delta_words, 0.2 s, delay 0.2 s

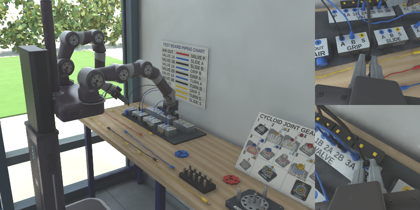R 103 696 1948, 13 76 64, 98 0 -20, 11. L -199 623 1953, 73 66 17, 22 1 -98, 11. Base. Camera 1517, 0 31 95, 100 -1 0

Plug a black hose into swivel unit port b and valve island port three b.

R left 1 down 7 near 2 tipnear 1 close 11 L right 1 tipaway 0 close 11 B500500500
